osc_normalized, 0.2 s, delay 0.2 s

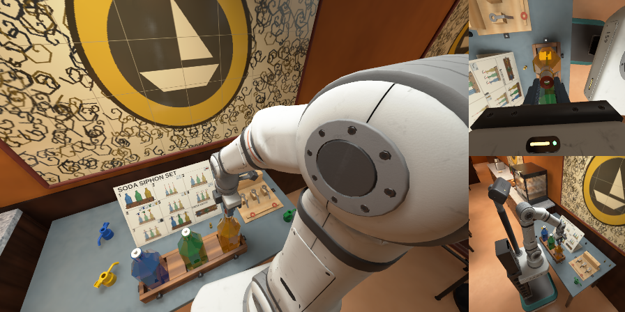R 338 52 1039, 1 0 -100, -99 -16 -1, 26. Base. Camera 5 126 1578, 73 -21 -65, -28 -96 0

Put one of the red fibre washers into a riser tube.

[0.006, -0.002, -0.022, 0.000, 0.000, 0.000, 0.71, 0.000, 0.000, 0.000]
